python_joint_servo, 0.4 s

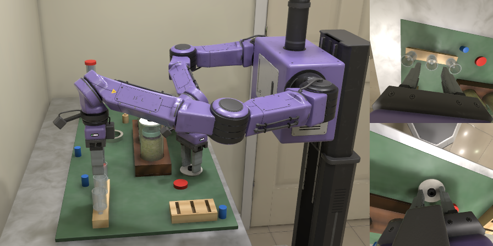R joints 88 5 84 97 -61 -102 -86, 380 89 35, 0 0 -100, -49 87 0, 40. L joints 90 28 102 54 -54 -124 -113, 650 246 142, 0 0 -100, -2 -100 0, 52. Torso joints 678. Base. Camera 584 1337 735, -13 -91 -40, -99 14 1
right.servo_j([1.534, 0.093, 1.466, 1.693, -1.072, -1.773, -1.496])
right.gripper.move(0.040)
left.servo_j([1.566, 0.493, 1.784, 0.941, -0.946, -2.166, -1.968])
left.gripper.move(0.052)
torso.move(0.678)
base.move(0.000, 0.000, 0.000)

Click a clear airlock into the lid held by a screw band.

right.servo_j([1.532, 0.092, 1.464, 1.691, -1.075, -1.771, -1.498])
right.gripper.move(0.015)
